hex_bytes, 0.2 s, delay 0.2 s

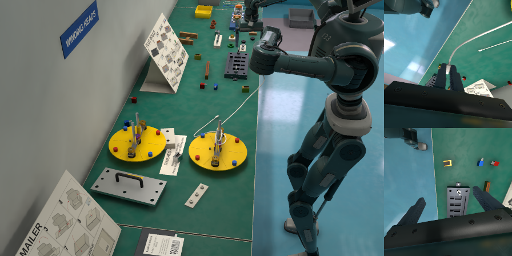R 283 895 1879, 0 100 -1, -100 0 -9, 110. L 303 869 1558, -2 95 31, -98 4 -19, 10. Base. Camera 1135, 0 60 80, 100 0 0

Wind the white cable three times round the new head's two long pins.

800800800800800800000A1D7BB6B98649337F7FFF800800800
